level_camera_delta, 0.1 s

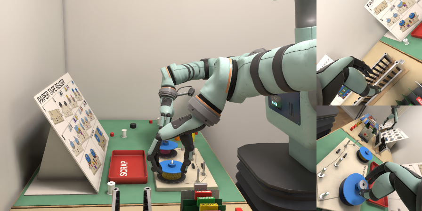R 38 343 999, -1 100 1, -25 1 -97, 25, tips 13 21 105, 18 59 105, 3 58 105. L 34 264 556, 0 100 0, 100 0 8, 35, tips 12 -15 105, 18 -63 105, 4 -63 105. Base. Camera 438, 1 25 97, 100 -3 0

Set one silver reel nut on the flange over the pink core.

R510496534499528499508t500495500i500504500m500505500 L500500500500500500499t500500500i500500500m500500500 B500500500
